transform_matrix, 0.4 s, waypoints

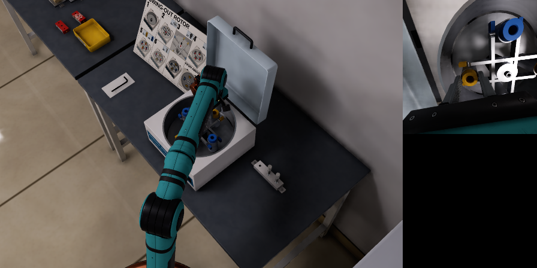R 350 708 153, -1 -1 -100, -76 -64 1, 38. Base. Camera 286 -316 1709, 0 51 -86, 99 -9 -5
matrix: 0.644 -0.765 -0.010 0.350 -0.765 -0.644 -0.007 0.708 -0.001 0.012 -1.000 0.153; gripper: 0.038
base: 0.000 0.000 0.000

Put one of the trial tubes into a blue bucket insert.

matrix: 0.644 -0.765 -0.010 0.351 -0.765 -0.644 -0.007 0.708 -0.001 0.012 -1.000 0.160; gripper: 0.043
